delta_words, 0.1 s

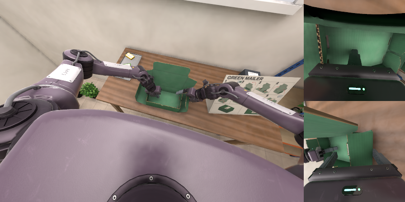R 227 646 328, -45 84 30, 83 52 -22, 110. L 47 720 369, 40 92 -5, 89 -40 -23, 0. Base. Camera 1558, 0 91 42, 100 0 0

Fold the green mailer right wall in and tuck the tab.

R left 11 up 13 away 3 tipaway 2 tipleft 9 L right 1 down 9 near 1 tipnear 1 cw 1 tipright 2 open 1 B500500500
